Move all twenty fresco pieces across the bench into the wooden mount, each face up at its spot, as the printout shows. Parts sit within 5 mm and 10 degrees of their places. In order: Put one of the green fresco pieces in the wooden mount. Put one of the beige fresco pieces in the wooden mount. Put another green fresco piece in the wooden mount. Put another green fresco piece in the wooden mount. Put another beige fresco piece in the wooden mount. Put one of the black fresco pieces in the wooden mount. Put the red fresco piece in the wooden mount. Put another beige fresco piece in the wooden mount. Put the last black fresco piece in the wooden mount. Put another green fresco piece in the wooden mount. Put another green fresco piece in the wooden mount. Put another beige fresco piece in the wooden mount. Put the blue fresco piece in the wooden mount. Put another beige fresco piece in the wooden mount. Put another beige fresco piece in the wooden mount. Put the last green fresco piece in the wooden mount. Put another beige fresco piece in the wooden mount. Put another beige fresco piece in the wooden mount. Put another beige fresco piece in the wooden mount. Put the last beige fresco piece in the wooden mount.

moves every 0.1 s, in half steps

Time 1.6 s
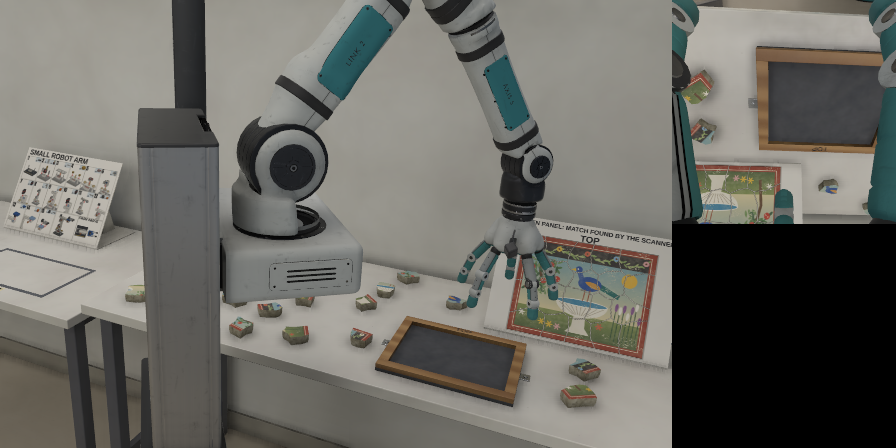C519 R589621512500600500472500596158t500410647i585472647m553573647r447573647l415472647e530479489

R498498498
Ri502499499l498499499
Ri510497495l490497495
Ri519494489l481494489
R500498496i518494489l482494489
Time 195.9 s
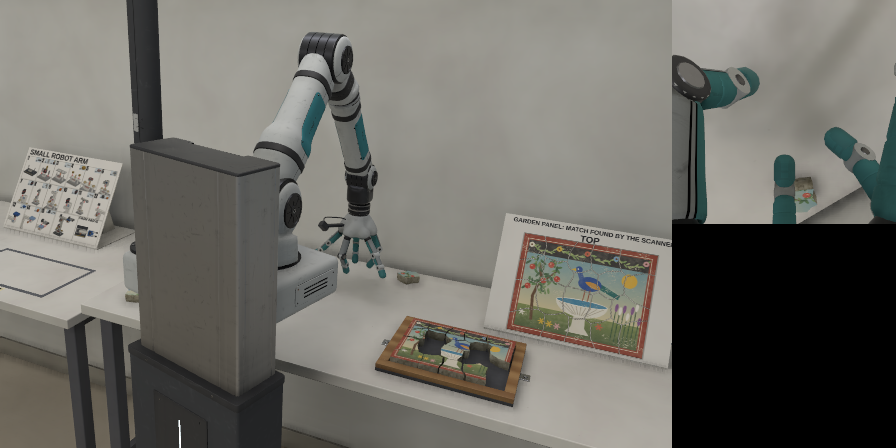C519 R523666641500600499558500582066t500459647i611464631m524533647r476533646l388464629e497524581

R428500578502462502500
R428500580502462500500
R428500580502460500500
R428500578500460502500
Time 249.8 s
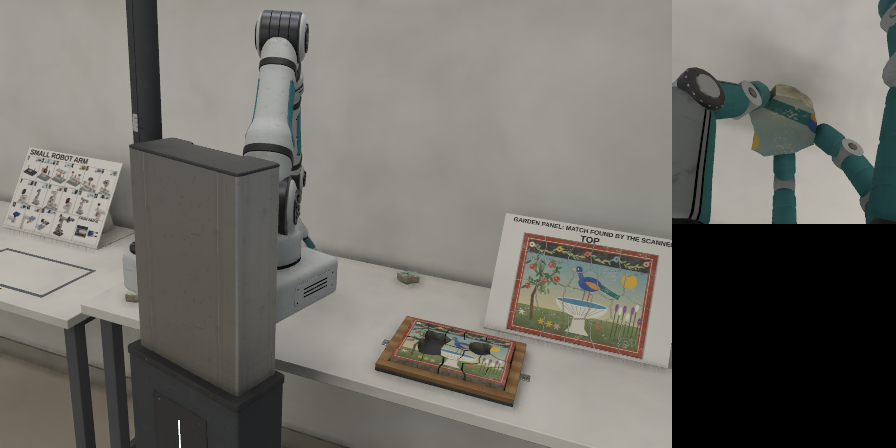C519 R481665623500600500441500581045t500471646i590471645m518525647r482526646l404468642e476514573

R594498441500508498500
R594498439500508498500
R594498439500508498500
R596498441500508498500
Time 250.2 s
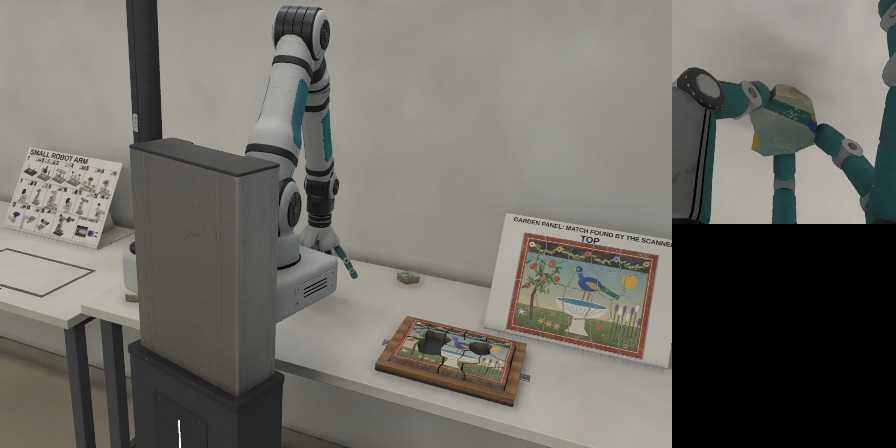C519 R501665610500600501447499585045t500471646i590471645m518525647r482526646l404468642e486512567

R596498439500508498500
R594498439500508498500
R594498441498508498500
R596498441498508498500
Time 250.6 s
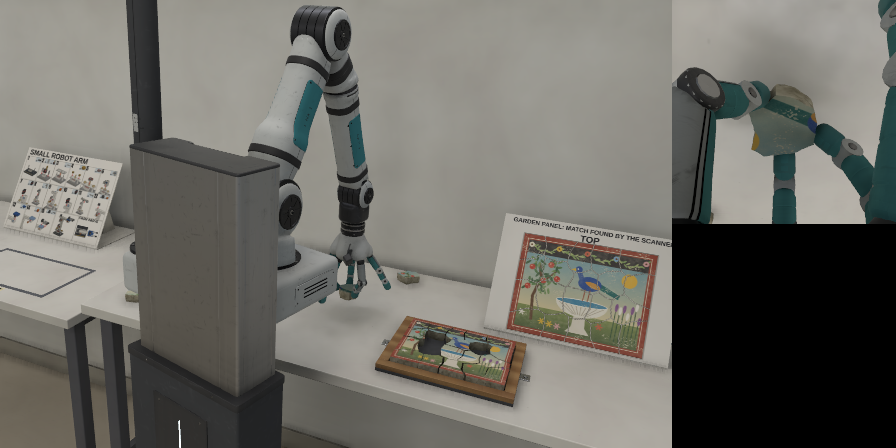C519 R522665598500600500452500588045t500471646i590471645m518525647r482526646l404468642e495511561

R596498441500508498500
R596498441500510498500
R596498441500510498500
R596498439498508498500
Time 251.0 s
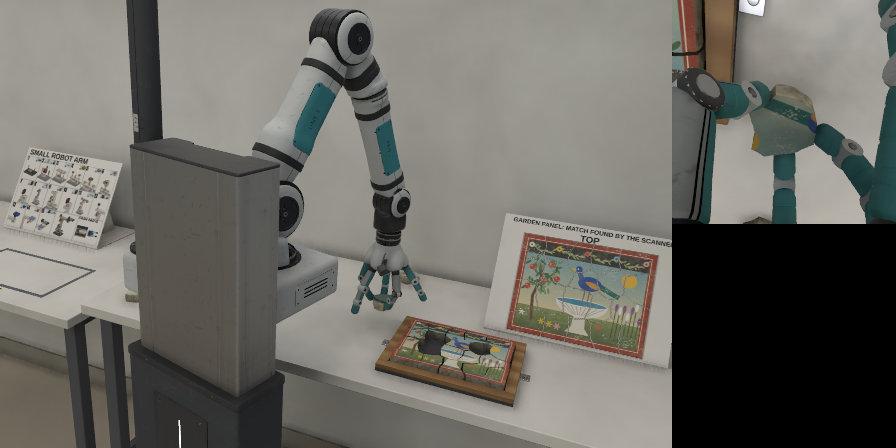C519 R542665585500600501458499591045t500471646i590471645m518525647r482526646l404468642e505512554

R596498439498508498500
R596498441500508498500
R596498441500508500500
R596498441498508498500
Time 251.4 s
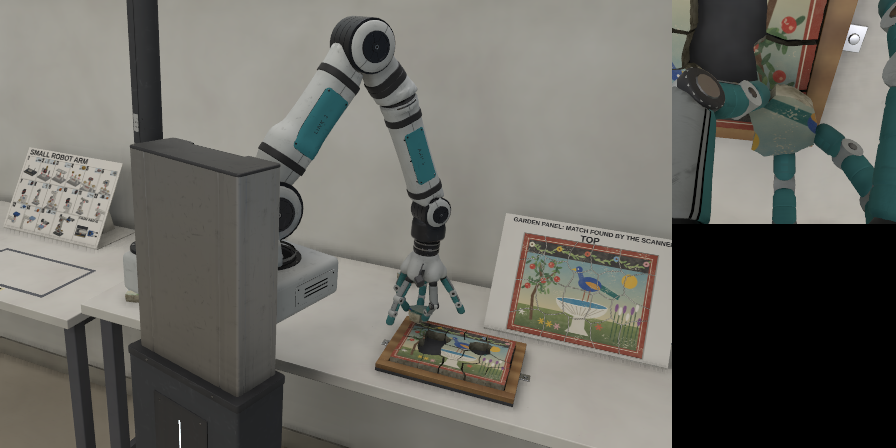C519 R563665572499600501463499593045t500471646i590471645m518525647r482526646l404468642e515515548

R596500441498508498500
R596500441500506498500
R594502441500506498500
R586506445498506498500
